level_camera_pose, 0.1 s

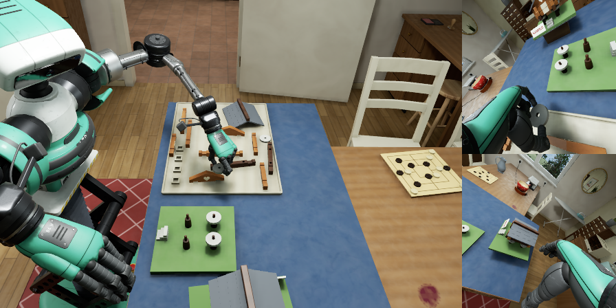R -204 514 309, 0 100 0, 99 0 -13, 96, tips 15 -12 123, 21 106 124, 4 106 125, -13 107 122, -28 104 102. L -15 822 889, 0 100 1, -63 -1 78, 25, tips 16 -19 107, 17 -74 107, 6 -45 63, -10 -42 56, -22 -41 51. Base. Camera 915, 2 64 76, 100 -3 0
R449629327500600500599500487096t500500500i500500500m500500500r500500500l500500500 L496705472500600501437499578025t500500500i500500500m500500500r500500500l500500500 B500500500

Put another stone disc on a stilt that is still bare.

L491705456500600500437500578010t501494499i501505498l501501501
